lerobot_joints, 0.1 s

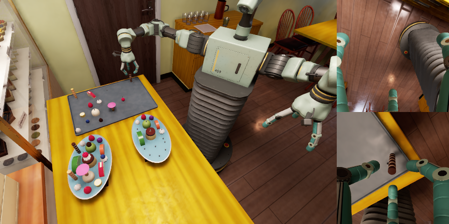R joints 103 114 -99 110 -132 116 -34, 201 -610 92, 0 0 -100, -99 14 0, 50, tips 0 -33 146, 29 17 146, -29 17 146. L joints 129 59 -102 112 -109 129 -62, 392 310 311, 0 0 -100, 35 -94 0, 142, tips 0 82 147, 71 -41 147, -71 -41 147. Torso joints 335. Base. Camera 925 108 766, -59 -32 -74, -51 86 4
{"right_j1.pos": 102.9, "right_j2.pos": 113.8, "right_j3.pos": -98.7, "right_j4.pos": 110.1, "right_j5.pos": -132.4, "right_j6.pos": 116.0, "right_j7.pos": -33.9, "right_grip.pos": 35, "right_thumb_x.pos": 0.0, "right_thumb_y.pos": -32.9, "right_thumb_z.pos": 146.3, "right_index_x.pos": 28.9, "right_index_y.pos": 16.6, "right_index_z.pos": 146.5, "right_middle_x.pos": -28.7, "right_middle_y.pos": 16.7, "right_middle_z.pos": 146.1, "left_j1.pos": 129.4, "left_j2.pos": 58.5, "left_j3.pos": -101.6, "left_j4.pos": 111.5, "left_j5.pos": -109.3, "left_j6.pos": 129.3, "left_j7.pos": -61.9, "left_grip.pos": 100, "left_thumb_x.pos": 0.0, "left_thumb_y.pos": 82.0, "left_thumb_z.pos": 146.6, "left_index_x.pos": 71.1, "left_index_y.pos": -41.0, "left_index_z.pos": 146.5, "left_middle_x.pos": -71.1, "left_middle_y.pos": -41.0, "left_middle_z.pos": 146.5, "t1.pos": 335.4, "forward.pos": 0.0, "left.pos": 0.0, "turn_left.pos": 0.0}

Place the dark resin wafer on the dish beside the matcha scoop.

{"right_j1.pos": 103.9, "right_j2.pos": 113.8, "right_j3.pos": -102.4, "right_j4.pos": 109.6, "right_j5.pos": -131.8, "right_j6.pos": 112.2, "right_j7.pos": -32.6, "right_grip.pos": 23, "right_thumb_x.pos": 0.0, "right_thumb_y.pos": -26.0, "right_thumb_z.pos": 146.4, "right_index_x.pos": 23.1, "right_index_y.pos": 12.9, "right_index_z.pos": 146.5, "right_middle_x.pos": -23.4, "right_middle_y.pos": 13.0, "right_middle_z.pos": 146.2, "left_j1.pos": 129.4, "left_j2.pos": 58.5, "left_j3.pos": -101.6, "left_j4.pos": 111.5, "left_j5.pos": -109.3, "left_j6.pos": 129.3, "left_j7.pos": -61.9, "left_grip.pos": 100, "left_thumb_x.pos": 0.0, "left_thumb_y.pos": 82.0, "left_thumb_z.pos": 146.6, "left_index_x.pos": 71.1, "left_index_y.pos": -41.0, "left_index_z.pos": 146.5, "left_middle_x.pos": -71.1, "left_middle_y.pos": -41.0, "left_middle_z.pos": 146.5, "t1.pos": 335.4, "forward.pos": -0.1, "left.pos": 0.1, "turn_left.pos": 0.0}
